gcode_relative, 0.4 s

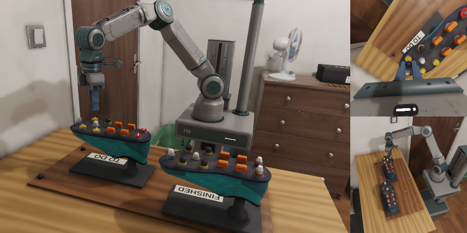R 507 -320 1043, -1 0 -100, 64 77 0, 17. Base. Camera 1203 182 1334, -89 -27 -36, -31 95 6

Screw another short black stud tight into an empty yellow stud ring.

G91 G1 X0.5 Y-0.4 Z-16.7 A0.0 B0.0 C0.0 S0.2
